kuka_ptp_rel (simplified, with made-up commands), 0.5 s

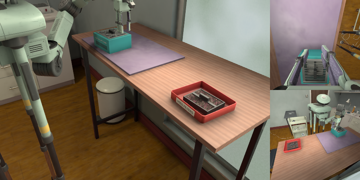R joints -45 123 61 90 53 113 28, 630 -91 154, 0 -1 -100, -100 0 0, 40. Torso joints 611. Base. Camera -28 -1054 509, 51 67 -54, 80 -61 -1

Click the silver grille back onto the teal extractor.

END
